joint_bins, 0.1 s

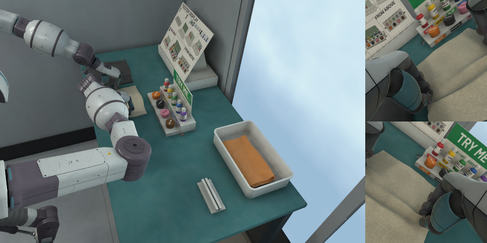R joints 100 -7 -94 96 34 -96 97, 563 355 23, 0 1 -100, 100 8 0, 3, tips 21 42 153, 30 62 155, 6 69 150. L joints 64 98 -62 116 64 -28 30, 563 555 23, 0 1 -100, -100 9 0, 0, tips 22 -46 152, 29 -58 153, 7 -58 153. Torso joints 409. Base. Camera 457 -675 968, 28 65 -70, 93 -36 4

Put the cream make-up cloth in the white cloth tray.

128 128 129 129 128 127 128 0 128 128 128 128 128 128 128 128 128 128 128 129 128 129 127 128 0 128 128 128 128 128 128 128 128 128 128 128 128 128
